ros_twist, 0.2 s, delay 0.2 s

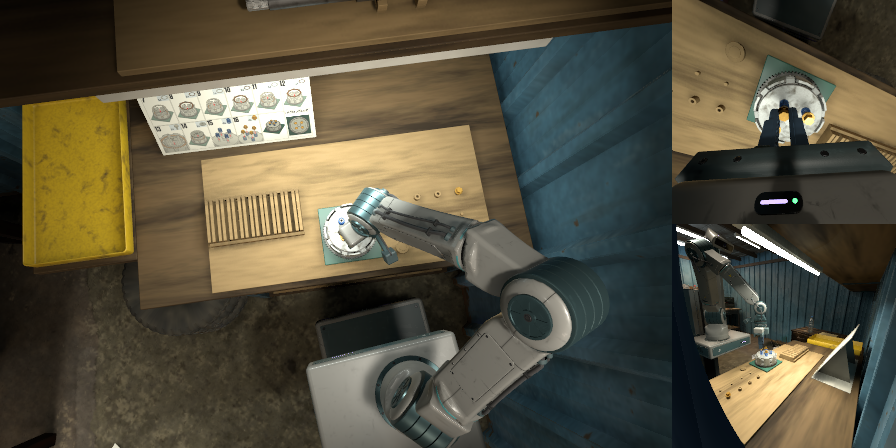R 438 22 131, 0 2 -100, -38 92 2, 12. Base. Camera 284 122 1128, 18 -5 -98, -23 -97 0

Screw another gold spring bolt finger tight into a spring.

twist: {linear: {x: -0.001, y: -0.001, z: -0.009}, angular: {x: -0.02, y: 0.00, z: 0.00}}
gripper: {position: 0.009}
cmd_vel: {linear: {x: 0.000, y: 0.000}, angular: {z: 0.00}}
